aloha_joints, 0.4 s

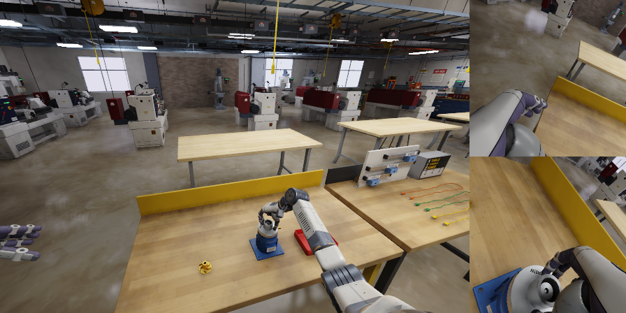R joints 23 38 16 66 51 -73 -43, 565 -557 1009, 0 0 -100, 97 24 0, 47, tips 16 15 125, 24 78 125, 6 78 125, -10 40 59, -22 40 53. L joints 43 18 -3 107 48 -93 60, 612 143 1314, 9 -81 -59, -97 -20 14, 96, tips 15 12 123, 21 -106 124, 4 -106 125, -13 -107 122, -28 -104 102. Torso joints 896. Base. Camera 126 -54 1643, 75 -53 -40, -57 -82 0
[0.746, 0.306, -0.056, 1.861, 0.844, -1.615, 1.052, 1.00, 0.015, 0.012, 0.123, 0.021, -0.106, 0.124, 0.004, -0.106, 0.125, -0.013, -0.107, 0.122, -0.028, -0.104, 0.102, 0.405, 0.666, 0.287, 1.144, 0.886, -1.280, -0.756, 0.49, 0.016, 0.015, 0.125, 0.024, 0.078, 0.125, 0.006, 0.078, 0.125, -0.010, 0.040, 0.059, -0.022, 0.040, 0.053, 0.896, 0.000, 0.000, 0.000]

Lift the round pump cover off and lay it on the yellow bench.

[0.748, 0.306, -0.057, 1.860, 0.843, -1.615, 1.052, 1.00, 0.015, 0.012, 0.123, 0.021, -0.106, 0.124, 0.004, -0.106, 0.125, -0.013, -0.107, 0.122, -0.028, -0.104, 0.102, 0.341, 0.477, 0.323, 1.417, 0.172, -1.272, 0.239, 0.48, 0.015, 0.016, 0.125, 0.024, 0.077, 0.126, 0.007, 0.078, 0.125, -0.010, 0.040, 0.063, -0.021, 0.039, 0.059, 0.896, 0.000, 0.000, 0.000]
